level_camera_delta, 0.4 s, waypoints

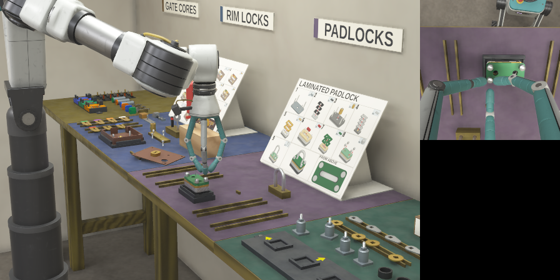R -17 543 1694, 0 100 0, 5 0 100, 14, tips 0 -13 199, 12 7 199, -12 7 199. Base. Camera 628, 0 26 96, 100 1 0

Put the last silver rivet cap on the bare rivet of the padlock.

R499473500500500500510t500494500i504503500m496503500 B500500500
